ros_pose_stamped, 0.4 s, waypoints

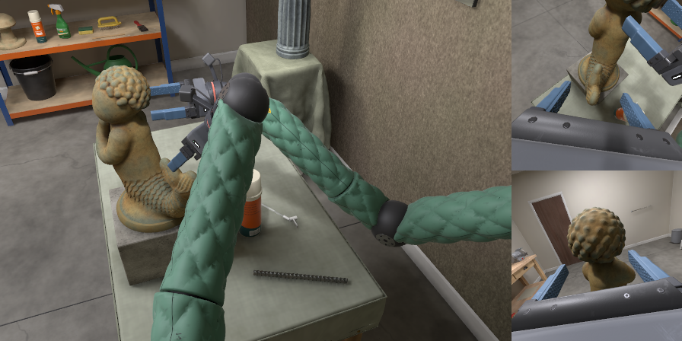R 1019 -235 423, 79 62 0, 62 -79 -3, 110. L 872 -141 387, 65 -7 -76, -14 -99 -3, 91. Camera 437 462 925, 33 -71 -63, -91 -42 -1
right_pose: {position: {x: 1.0188, y: -0.2355, z: 0.4231}, orientation: {x: -0.671, y: -0.220, z: -0.665, w: 0.243}}
right_gripper: {position: 0.1100}
left_pose: {position: {x: 0.8719, y: -0.1412, z: 0.3874}, orientation: {x: 0.934, y: -0.070, z: 0.349, w: 0.013}}
left_gripper: {position: 0.0912}

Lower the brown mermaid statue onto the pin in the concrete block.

right_pose: {position: {x: 0.9904, y: -0.2579, z: 0.4505}, orientation: {x: -0.671, y: -0.221, z: -0.665, w: 0.243}}
left_pose: {position: {x: 0.8504, y: -0.1379, z: 0.4278}, orientation: {x: 0.935, y: -0.071, z: 0.347, w: 0.012}}
